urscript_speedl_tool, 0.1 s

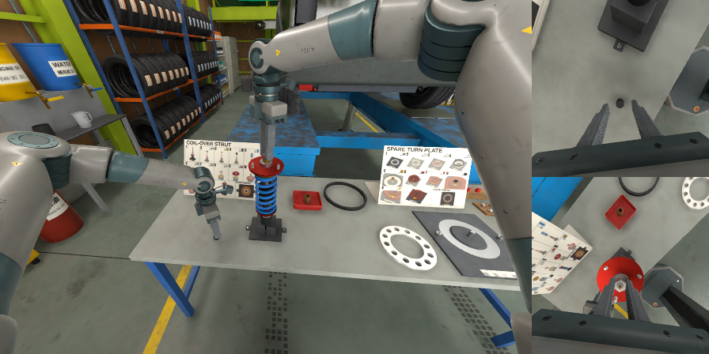R 3 277 506, 0 100 1, 51 1 -86, 23. L -208 608 461, 0 100 0, 48 0 -88, 50. Base. Head 0 36. Camera 663, 0 59 81, 100 0 0

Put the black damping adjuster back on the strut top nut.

speedl(in_tool([0.001, 0.000, 0.000, 0.02, -0.07, 1.81]), a=5) # right
rq_move(179) # right
speedl(in_tool([0.000, 0.000, 0.000, 0.00, 0.00, 0.00]), a=5) # left
rq_move(156) # left
set_base([0.000, 0.000, 0.00])
set_head([0.00, 0.00])
